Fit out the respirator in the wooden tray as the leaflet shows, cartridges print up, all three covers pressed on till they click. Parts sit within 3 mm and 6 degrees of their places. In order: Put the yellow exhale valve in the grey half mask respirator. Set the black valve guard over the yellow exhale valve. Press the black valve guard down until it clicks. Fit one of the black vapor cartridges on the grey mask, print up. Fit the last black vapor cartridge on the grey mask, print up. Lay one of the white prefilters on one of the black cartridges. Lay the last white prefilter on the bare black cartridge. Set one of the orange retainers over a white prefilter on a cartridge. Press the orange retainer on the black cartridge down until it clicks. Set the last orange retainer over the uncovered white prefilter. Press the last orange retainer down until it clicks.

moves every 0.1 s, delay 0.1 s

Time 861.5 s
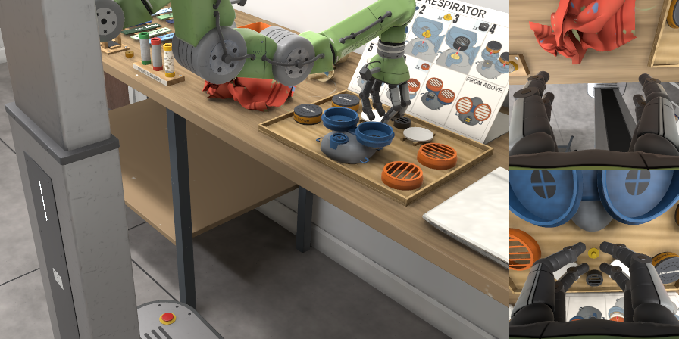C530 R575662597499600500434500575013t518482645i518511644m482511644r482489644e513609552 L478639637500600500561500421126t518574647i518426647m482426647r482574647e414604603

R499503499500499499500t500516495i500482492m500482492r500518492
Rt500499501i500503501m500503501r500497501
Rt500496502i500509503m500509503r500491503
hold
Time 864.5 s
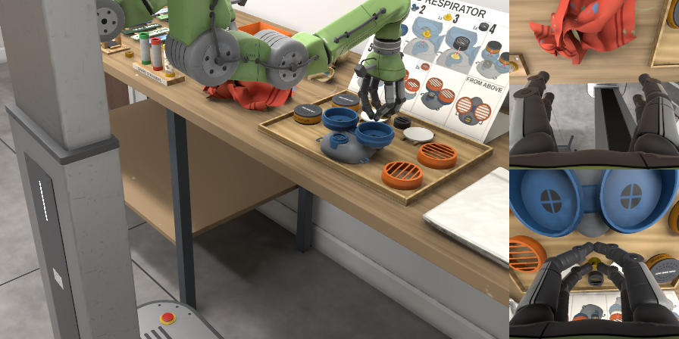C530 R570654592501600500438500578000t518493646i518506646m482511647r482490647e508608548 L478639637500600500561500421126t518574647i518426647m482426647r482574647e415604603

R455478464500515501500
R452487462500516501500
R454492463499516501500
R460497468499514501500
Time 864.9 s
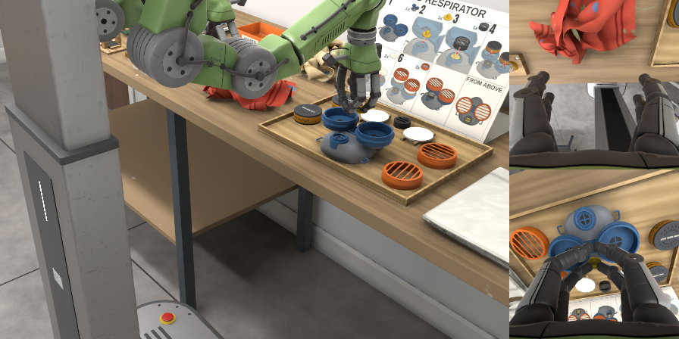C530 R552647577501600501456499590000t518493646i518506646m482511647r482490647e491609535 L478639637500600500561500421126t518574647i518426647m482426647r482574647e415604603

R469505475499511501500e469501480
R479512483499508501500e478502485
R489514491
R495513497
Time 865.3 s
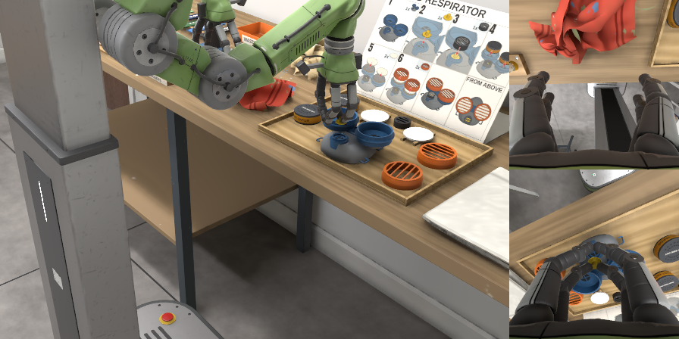C530 R543650570501600501467500594000t518493646i518506646m482511647r482490647e481611528 L478639637500600500561500421126t518574647i518426647m482426647r482574647e415604603

hold
R499502500
hold
hold
hold
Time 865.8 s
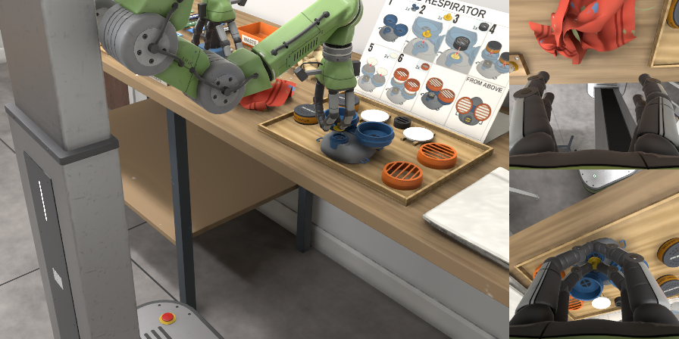C530 R542652569500600500467500594000t518493646i518506646m482511647r482490647e481612528 L478639637500600500561500421126t518574647i518426647m482426647r482574647e415604603

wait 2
R501505500
R502510501
R502513501
R501512500
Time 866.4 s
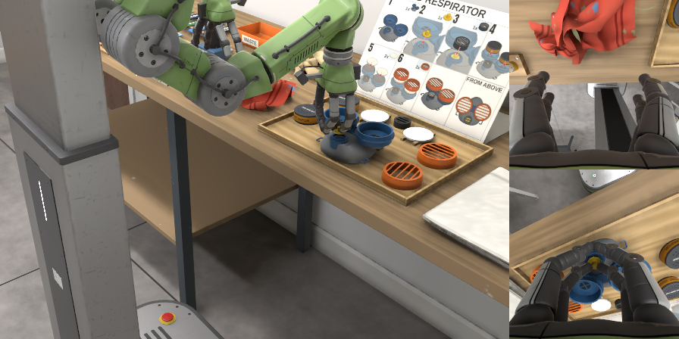C530 R543656570500600500467500594000t518493646i518506646m482511647r482490647e481614529 L478639637500600500561500421126t518574647i518426647m482426647r482574647e415604603

R500508500t500499500i500500499m500496498r500503498
R499503499t500495500i500506500m500501499r500498499
Rt500492501i500509501m500504500r500495500
Rt500492501i500509501m500505500r500495500
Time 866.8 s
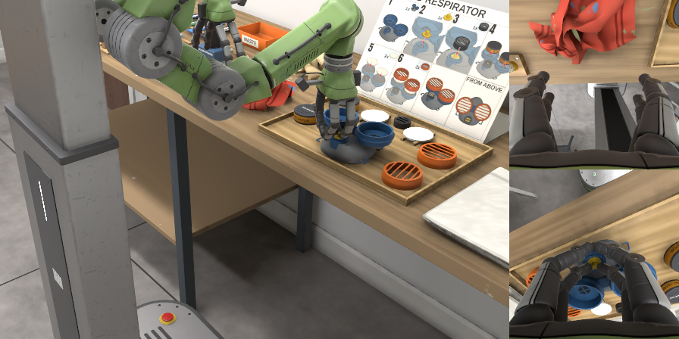C530 R543658570500600500467500594006t518489646i518510646m482513646r482488646e481615528 L478639637500600500561500421126t518574647i518426647m482426647r482574647e415604603

Rr500496500
Rt500498500
Rr500497500
Rr500499500
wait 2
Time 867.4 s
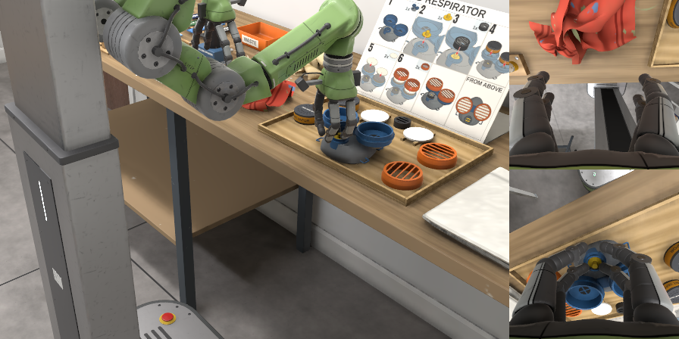C530 R543658570500600500467500594016t518484647i518516646m482515646r482484646e481615528 L478639637500600500561500421126t518574647i518426647m482426647r482574647e415604603

hold
Rm500502501
hold
Rm500503501
hold
R500499500
R500492501
R502484502500502500500m500503501
R508477507500507500500m500499500
R517476514500513500500t500497500i500503500m500502499r500497500
R530485525500521500500t500491500i500509500m500507499r500491500e534489523
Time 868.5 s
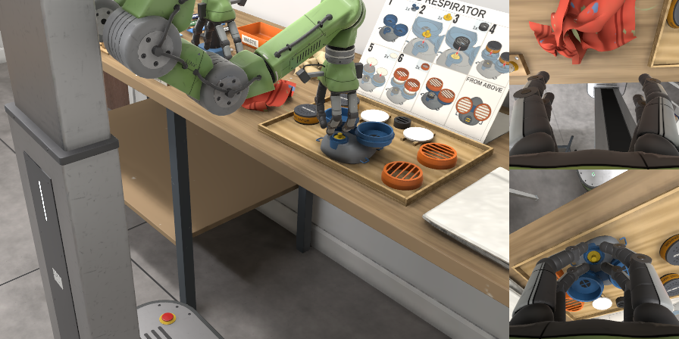C530 R546651572500600500473500596016t518484647i518516646m482518647r482484646e486611532 L478639637500600500561500421126t518574647i518426647m482426647r482574647e415604603

R540498533500529500500t500491500i500509500e542493529
R546506538500533500500e547501533 Le500499500
R548508539501534500500m500503500e548504534
R549508540501535499500e548502534 Le500499500
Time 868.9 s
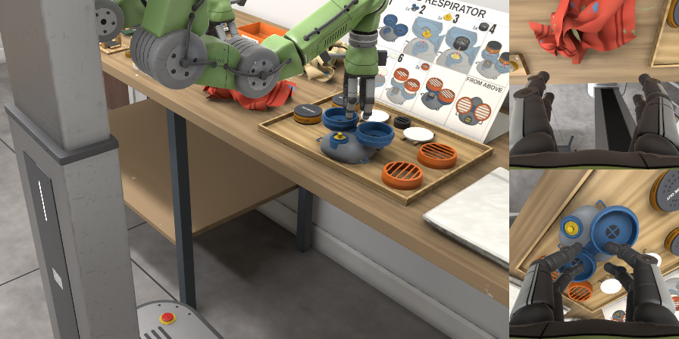C530 R562651586499600499513501599034t518475647i518525646m482524646r482475646e504609545 L478639637500600500561500421126t518574647i518426647m482426647r482574647e415604603

R548509539501535499500e546498534
R546507537501534498500e543492532 Le501500500
R542508534501531498500e538488529 Le501499500
R534512528501525498500e529489522
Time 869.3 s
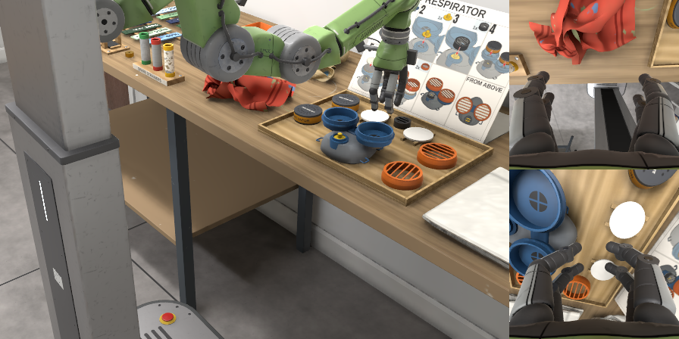C530 R581654602499600499558502582035t518475647i518525646m482525646r482475646e523606559 L478639637500600500561500421126t518574647i518426647m482426647r482574647e414604603

R524518520501518498500e520494515 Le501500501
R512519511501510498500
R504514504502504499500
R500509500
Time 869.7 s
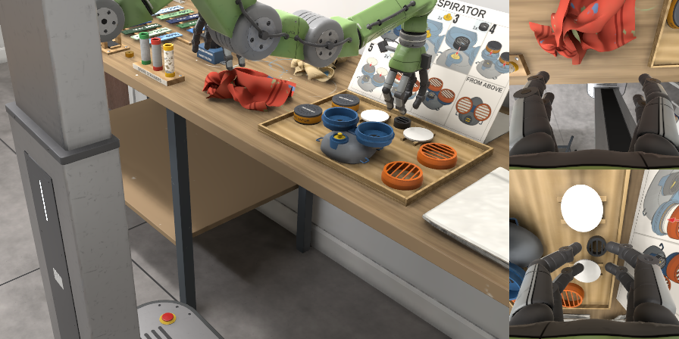C530 R590661610500600499574501567035t518475647i518525646m482525646r482475646e528604564 L478639637500600500561500421126t518574647i518426647m482426647r482574647e414604603

R500503499501500499500
hold
hold
hold
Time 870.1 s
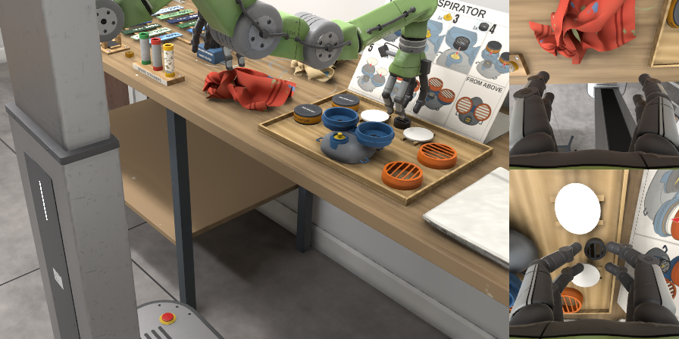C530 R590663610500600500574500567035t518475647i518525646m482525646r482475646e528604564 L478639637500600500561500421126t518574647i518426647m482426647r482574647e414604603

R499499499
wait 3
R500506500
R500513500
R500515500
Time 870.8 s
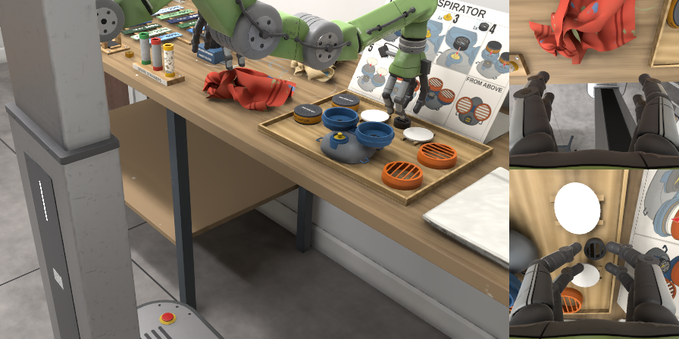C530 R590664610500600500575500567035t518475647i518525646m482525646r482475646e528605564 L478639637500600500561500421126t518574647i518426647m482426647r482574647e414604603

R499513499t500503500i500497500m500498500r500502500
R499508499t500505500i500495500m500496500r500504500
R499504499t500505500
Rt500505500i500495500m500496500r500504500
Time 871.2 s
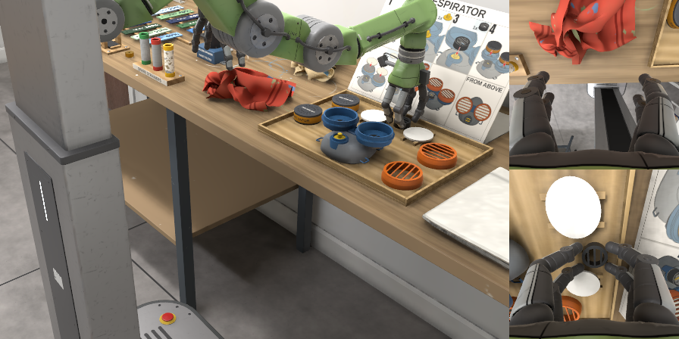C530 R590669610500600500574500567029t518478647i518523647m482523646r482477646e528606564 L478639637500600500561500421126t518574647i518426647m482426647r482574647e414604603

Rt500504500i500495500m500496500r500504500
Rm500496500r500504500
Ri500498500m500498500r500501500
R499498499t500505498i500493498m500494498r500506498
R498492499t500508497i500488496m500489496r500511497
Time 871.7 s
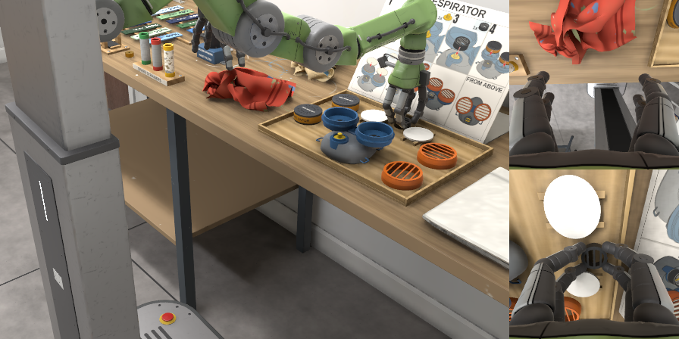C530 R590669610500600500574500567023t518481647i518520647m482521647r482480647e528606564 L478639637500600500561500421126t518574647i518426647m482426647r482574647e414604603

R497483498t500509496i500486494m500487495r500513495
R493471494500497500500i500488495r500511496
R486463488500494500500t500507498i500491497m500491497r500509497
R474466478500490500500t499507498i500490497m500490497r500510497
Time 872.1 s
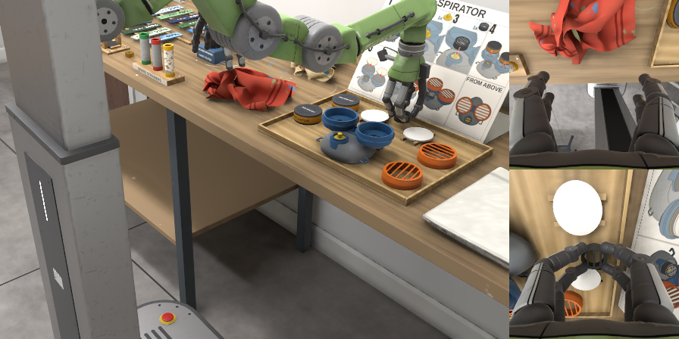C530 R589661608500600500573500569019t519483646i518517646m482519646r482481646e526606562 L478639637500600500561500421126t518574647i518426647m482426647r482574647e414604603

R463474468500485500500i500489496m500489496r500511496
R455483461499481501500t499508497
R452489459499480501500
R451492458499480501500
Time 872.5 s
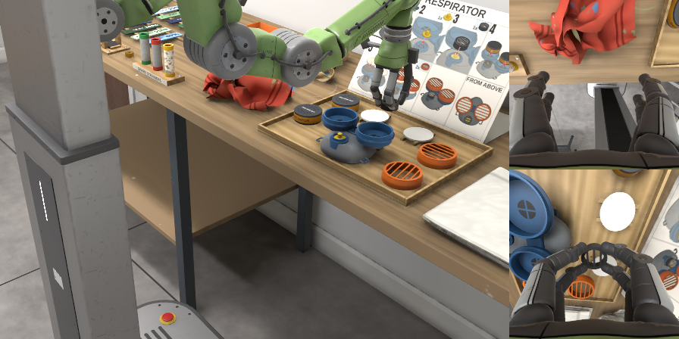C530 R574651595501600501556498583019t519483646i518518646m482519646r482482646e511612550 L478639637500600500561500421126t518574647i518426647m482426647r482574647e414604603

R452493458499480501500
R455493461498481501500
R459494465498482501500
R467497472499485501500
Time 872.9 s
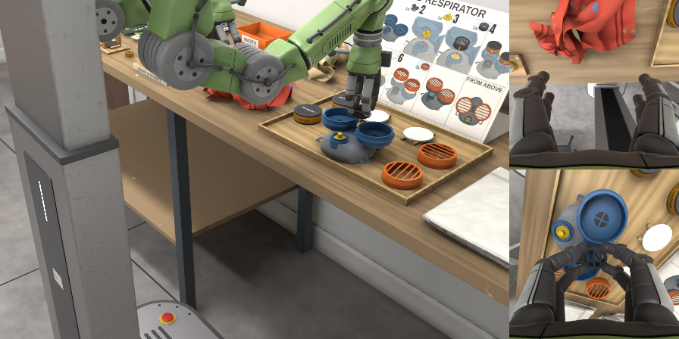C530 R556648579501600501532499595019t519483646i518518646m482519646r482482646e493612536 L478639637500600500561500421126t518574647i518426647m482426647r482574647e415604603

R475502479499489501500
R485507487499494501500e482490489 Le500501500
R493510494t500506497i500491496m500491497r500509497
R498507498t500505498i500493497m500493498r500507498
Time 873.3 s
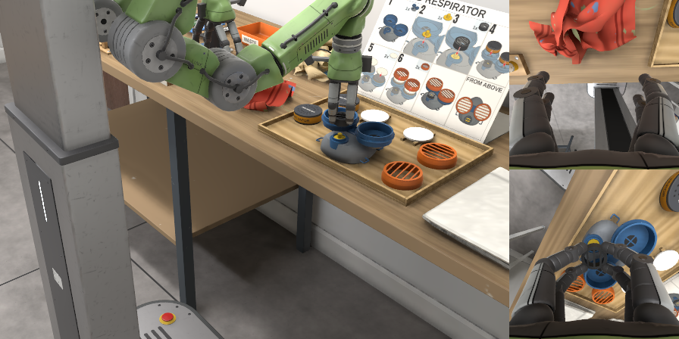C530 R547649571501600501519499598019t519483646i518518646m482519646r482482646e485610531 L478639637500600500561500421126t518574647i518426647m482426647r482574647e415604603

R499504499
hold
Ri500492498
hold
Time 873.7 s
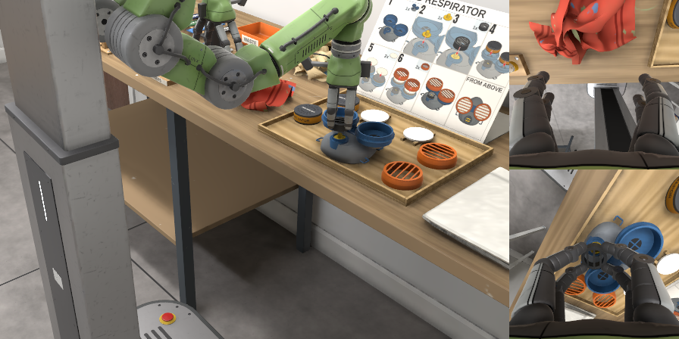C530 R547651571500600500519500598020t519483646i518518646m482519646r482481646e484610530 L478639637500600500561500421126t518574647i518426647m482426647r482574647e415605603

hold
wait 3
R500505501
R500511502
R500513502
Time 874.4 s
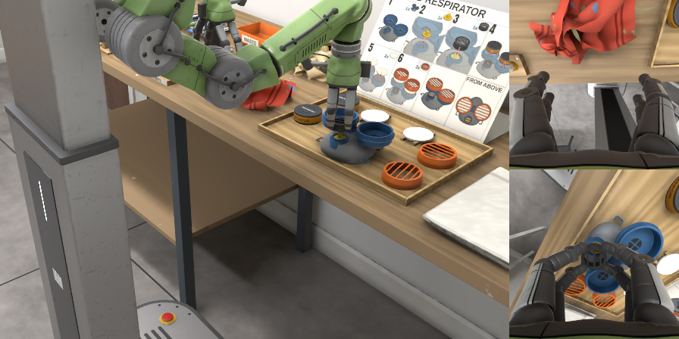C530 R547652571500600500519500598020t519483646i518518646m482519646r482481646e485612531 L478639637500600500561500421126t518574647i518426647m482426647r482574647e415605603

R500512501t499504499i500494498m500495498r500505498
R500508500t500501500i500498500m500498500r500502500
R499504499t500499500i500501500m500501500r500499500
Rt500499500i500501500m500501500r500499500
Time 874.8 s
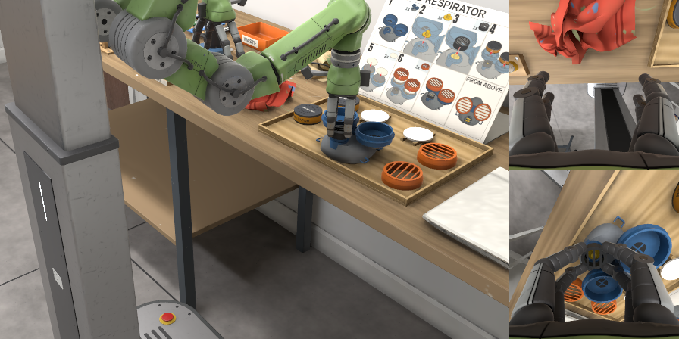C530 R547657572500600500519500598021t519482646i518519646m482520646r482480646e485614531 L478639637500600500561500421126t518574647i518426647m482426647r482574647e415605603

R499501499t500498500i500502500m500502500r500498500
Rt500498500i500502500m500502500r500498500
Ri500502500
R499499500
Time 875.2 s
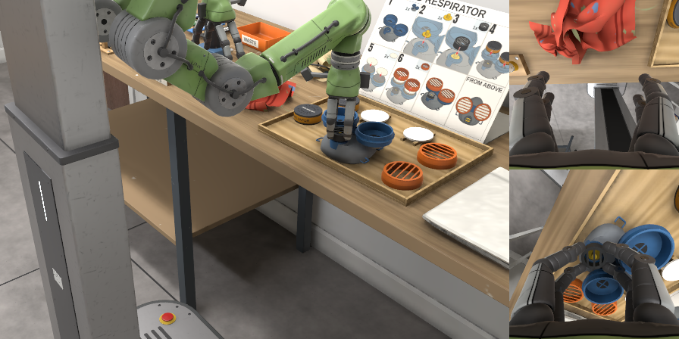C530 R547657571500600500519500598026t519479646i518521646m482522646r482478646e484614531 L478639637500600500561500421126t518574647i518426647m482426647r482574647e415605603

Rt500499500i500501500
Rt500498500i500501500r500499500
Ri500501500m500501500
Ri500501500
R499495499i500501500
R499492500
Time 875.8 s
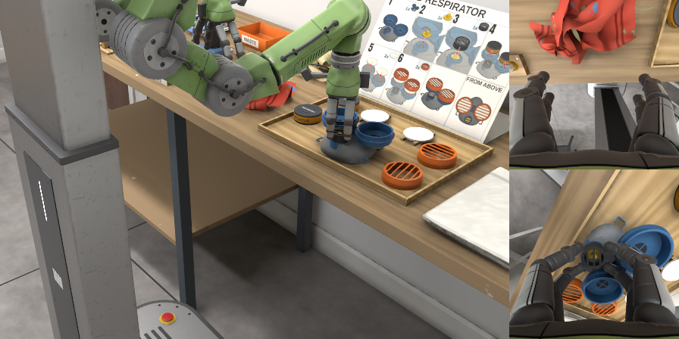C530 R547657572500600500519500598030t519477646i518523647m482523646r482477646e484614531 L478639637500600500561500421126t518574647i518426647m482426647r482574647e415605603

R499492500
R499494499
hold
hold
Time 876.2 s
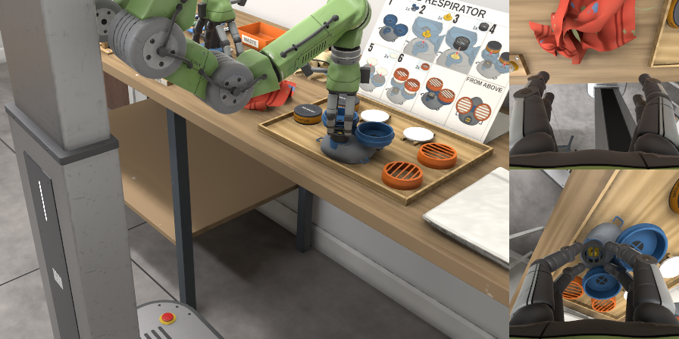C530 R547654571501600500519500598030t519477646i518523647m482523646r482477646e485613531 L478639637500600500561500421126t518574647i518426647m482426647r482574647e415605603

hold
R500499500t499505500i500495500m500496500r500505500
hold
Ri500495500m500496500
Rt500505500i500495500m500496500r500505500
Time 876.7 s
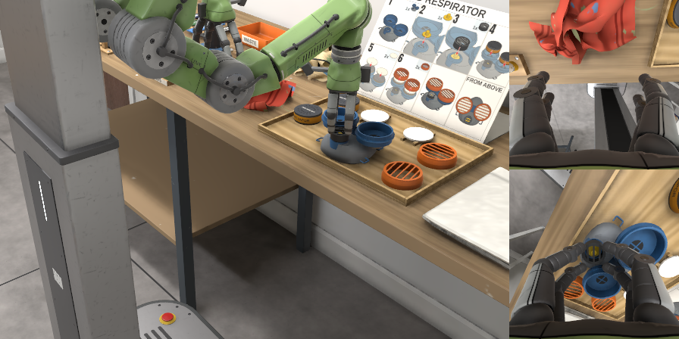C530 R547654572500600500519500598021t518482646i518519647m482520646r482481646e485612531 L478639637500600500561500421126t518574647i518426647m482426647r482574647e415605603

Ri500495500m500496500r500505500
Rt500505500i500495500m500496500
Rt500505500i500495500m500496500r500505500
Ri500495500m500496500r500505500
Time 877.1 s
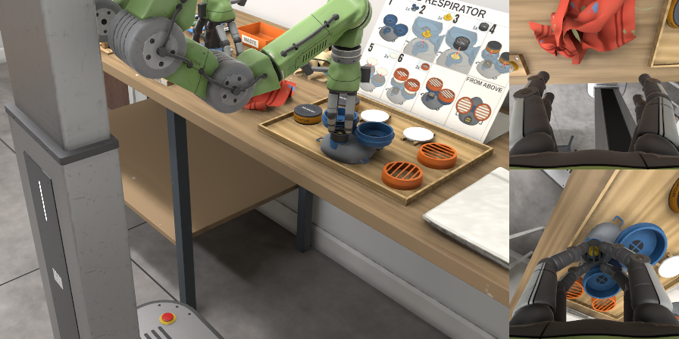C530 R547654572500600500519500598011t518487646i518514647m482516646r482486646e485612531 L478639637500600500561500421126t518574647i518426647m482426647r482574647e415605603

Rt500505500i500495500m500496500r500505500
Rt500505500i500495500m500496500r500505500
Ri500495500m500495500r500505500
Rt500505500i500495500m500495500r500505500
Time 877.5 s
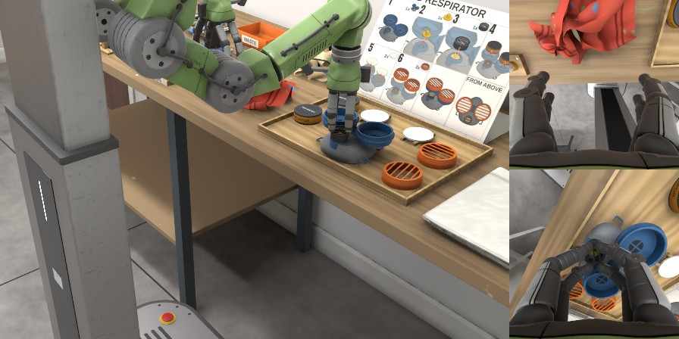C530 R547654572500600500519500598000t518493646i518508647m482511646r482492647e485612531 L478639637500600500561500421126t518574647i518426647m482426647r482574647e415605603

R499502499i500496500m500495500r500504500
R499506499m500495500r500503500
R499509499i500496498m500498499r500503499
R499512498t500506497i500491496m500493496r500508496
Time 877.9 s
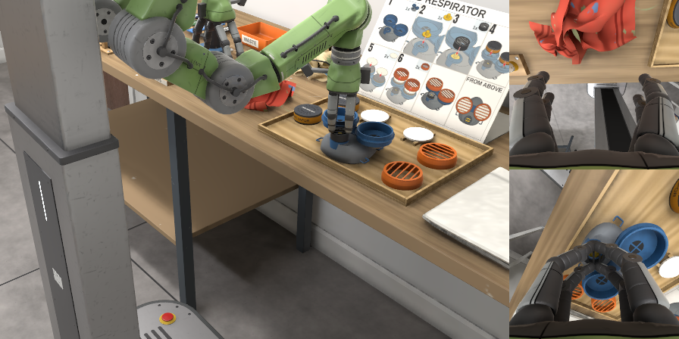C530 R547655572501600501519499598000t518494647i518507647m482508647r482494647e485613531 L478639637500600500561500421126t518574647i518426647m482426647r482574647e415605603

R499515498t500510495i500486493m500488494r500513494
R499517499t500511495i500483493m500486494r500514493
R499518499
R499518499i500485494
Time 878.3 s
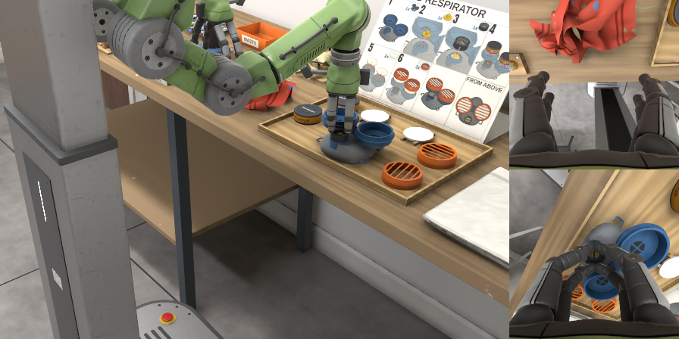C530 R547656572501600501519499598000t518495646i518506646m482506646r482496646e485614531 L477639637500600500561500421126t518574647i518426647m482426647r482574647e415605603

R499515498
R499509498
R499503498
R499496498t500509496m500488494
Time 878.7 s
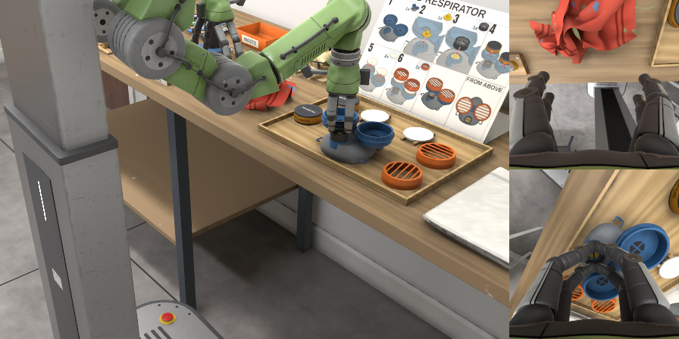C530 R547655572500600501519499598000t518496646i518506646m482507646r482496646e485613531 L478639637500600500561500421126t518574647i518426647m482426647r482574647e415605603

R499491499t500507497i500487495m500490495r500511495
R499488499t500499498i500497497m500499498r500501498
R499491499t500489500i500509499m500509500r500490500
Rt500487500i500513500m500512501r500486501
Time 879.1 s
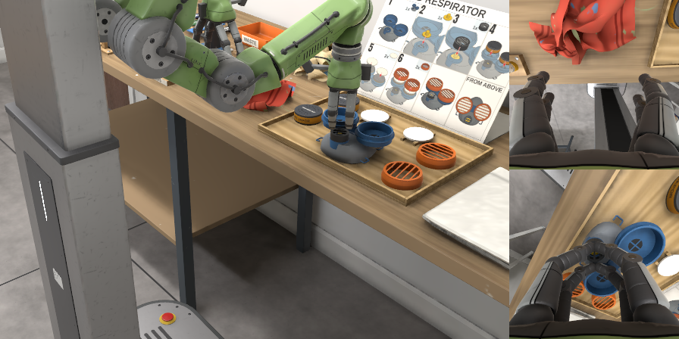C530 R547652571500600500519500598000t518492646i518507646m482508645r482494645e485612531 L478639637500600500561500421126t518574647i518426647m482426647r482574647e415605603

hold
Rr500492501
hold
R498499503500498500500t500496500i500505500m500505500r500495500
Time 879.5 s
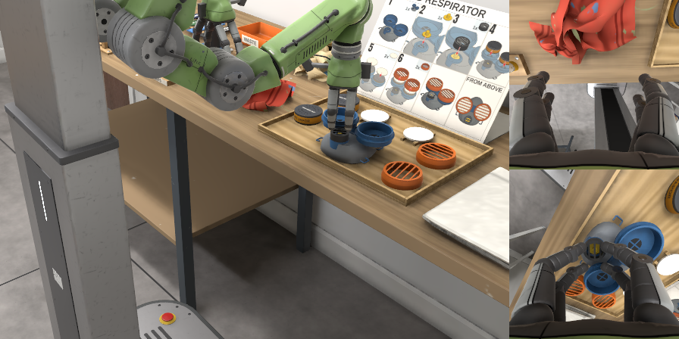C530 R547652571500600500519500598021t518482646i518519647m482519647r482482647e485611531 L478639637500600500561500421126t518574647i518426647m482426647r482574647e415605603

R496499508500495500500t500490500i500510500m500510500r500490500
R494498519500489500500t500485500i500515500m500515500r500485500
R491497532500482500500t500483500i500518500m500517500r500482500
R487497544500475500500t500484500i500517500m500517500r500483500
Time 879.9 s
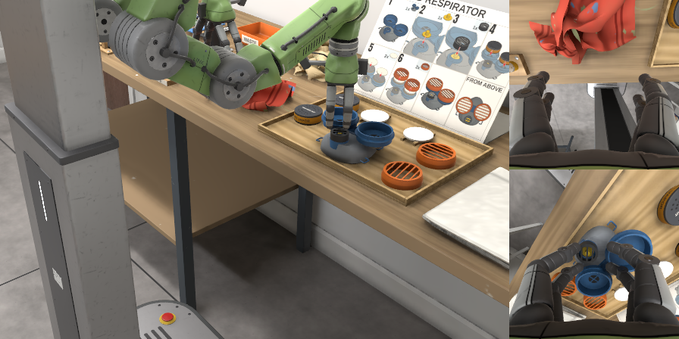C530 R545651579500600500504500600048t518467647i518532647m482532647r482468647e487611533 L478639637500600500561500421126t518574647i518426647m482426647r482574647e415605603

R485496554500470500500
R484496558501468500500
R483495560501467500500
R484499555501469500500
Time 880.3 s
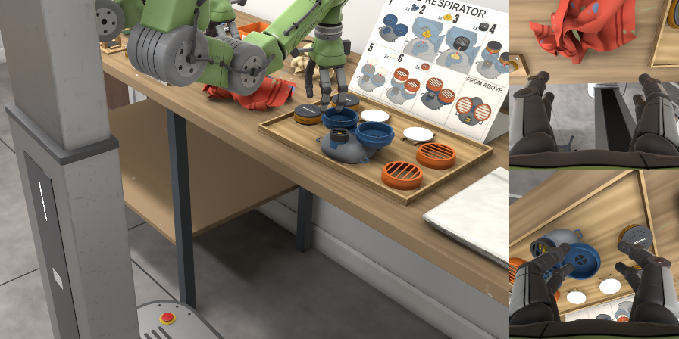C530 R538650602500600499461501592070t518457647i518543647m482543647r482457647e492608544 L478639637500600500561500421126t518574647i518426647m482426647r482574647e415605603

R486506547501473500500
R489516535501480500500
R493524523501487500500
R496526512501493500500
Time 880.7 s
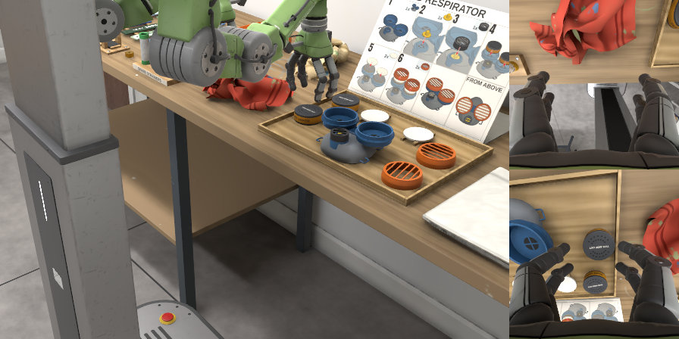C530 R534656618500600499435501576070t518457647i518543647m482543647r482457647e494609554 L478639637500600500561500421126t518574647i518426647m482426647r482574647e415605603

R499521503
R500512499
R500505499501500500500
hold
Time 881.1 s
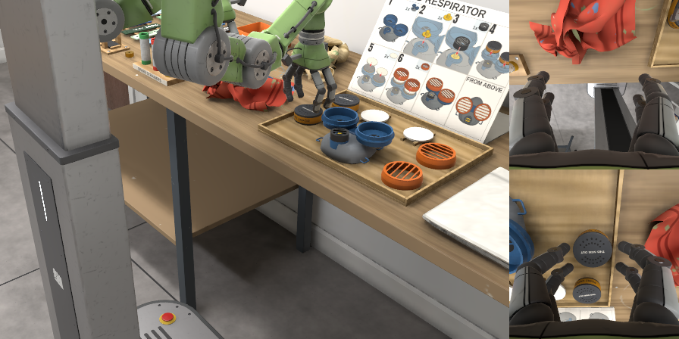C530 R533662619500600500433500574070t518457647i518543647m482543647r482457647e494612554 L478639637500600500561500421126t518574647i518426647m482426647r482574647e415605603

hold
hold
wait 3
R500504497
R500509496
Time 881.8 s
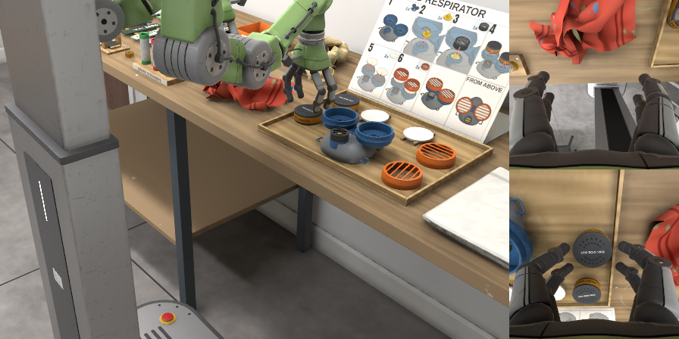C530 R534662619500600500433500574070t518457647i518543647m482543647r482457647e494612554 L478639637500600500561500421126t518574647i518426647m482426647r482574647e415605603

R500511497
R501508498t500503500i500497500m500497500r500503500
R500505499t500505500i500495500m500495500r500505500
R500503499
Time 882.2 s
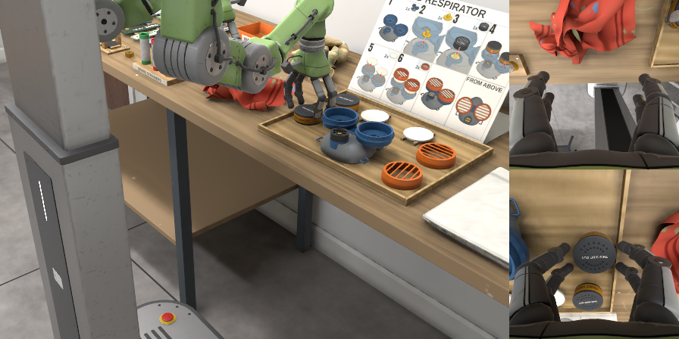C530 R534666618500600500433500574066t518459647i518541647m482541647r482459647e494614553 L478639637500600500561500421126t518574647i518426647m482426647r482574647e415605603

Rt500505500i500495500m500495500r500505500
Rt500505500i500495500m500495500r500505500
Rt500502500i500497500m500497500r500503500
Rt500505499i500491499m500491499r500508499
